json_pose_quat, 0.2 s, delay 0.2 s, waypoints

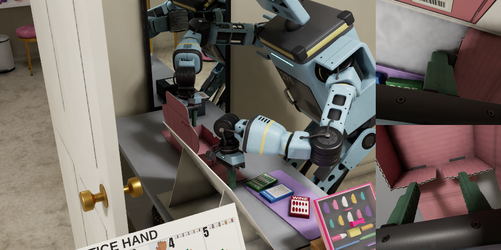R 548 -56 73, 2 1 -100, 99 15 2, 55. L 512 314 13, -2 18 -98, 13 -98 -18, 0. Base. Camera 1030 1490 875, -27 -85 -44, -95 32 -3
{"right": {"position": [0.548, -0.056, 0.073], "rotation": [0.007, 0.652, 0.758, 0.010], "gripper": 0.055}, "left": {"position": [0.512, 0.314, 0.013], "rotation": [0.089, -0.994, -0.064, 0.005], "gripper": 0.000}, "base": [0.000, 0.000, 0.000]}

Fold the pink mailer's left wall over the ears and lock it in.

{"right": {"position": [0.547, -0.056, 0.058], "rotation": [0.001, 0.651, 0.759, 0.002], "gripper": 0.057}, "left": {"position": [0.516, 0.300, 0.010], "rotation": [0.089, -0.994, -0.063, 0.006]}, "base": [-0.001, 0.000, 0.000]}
